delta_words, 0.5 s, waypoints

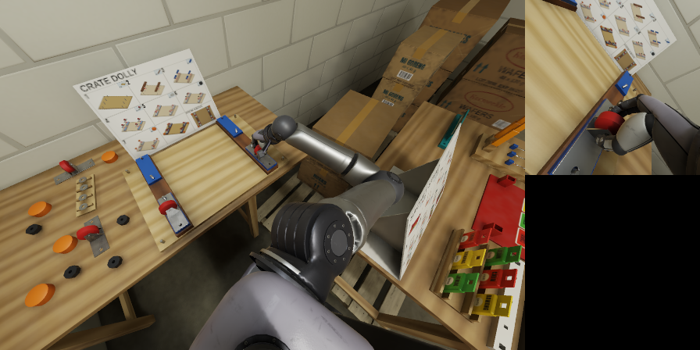R -11 523 448, 0 100 0, -63 0 78, 24, tips 12 18 104, 20 55 106, 5 56 105, -9 36 47. Base. Head -54 57. Camera 595, 0 84 54, 100 0 0

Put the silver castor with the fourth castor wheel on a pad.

R down 1 open 22t501489500i500512500m500514500r500498505 B500500500 E501500
